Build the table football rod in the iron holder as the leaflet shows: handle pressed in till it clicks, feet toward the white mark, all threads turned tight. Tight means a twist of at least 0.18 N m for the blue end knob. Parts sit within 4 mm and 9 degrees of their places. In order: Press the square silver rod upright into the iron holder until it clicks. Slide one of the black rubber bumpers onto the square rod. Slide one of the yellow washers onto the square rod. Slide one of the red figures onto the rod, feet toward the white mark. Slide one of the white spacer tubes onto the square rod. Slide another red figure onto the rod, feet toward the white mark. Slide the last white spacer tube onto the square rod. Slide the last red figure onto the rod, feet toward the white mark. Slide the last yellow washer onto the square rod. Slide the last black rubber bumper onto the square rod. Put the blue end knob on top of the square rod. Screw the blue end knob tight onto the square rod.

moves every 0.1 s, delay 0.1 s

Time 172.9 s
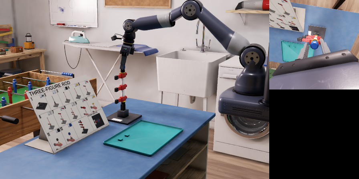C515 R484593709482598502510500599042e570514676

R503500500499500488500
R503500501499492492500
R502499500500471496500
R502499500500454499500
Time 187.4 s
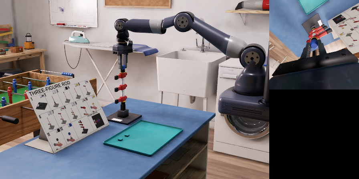C515 R484593709501600501424501435027e562527677

R501499499499556501500
R501499499499556501500
R501499499499556502500
R501499500499556502500
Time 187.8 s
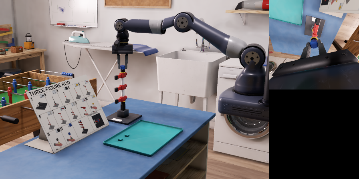C515 R484593709501600501401501512027e562527677

R501499500499555502500
R501499500500556501500
R501499500500555501500
R501499500500551501500
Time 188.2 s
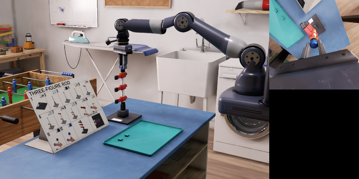C515 R484593709501600500444501583027e562527678

R501499500500532501500
R501499500500512501500
hold
R501499500500500500500
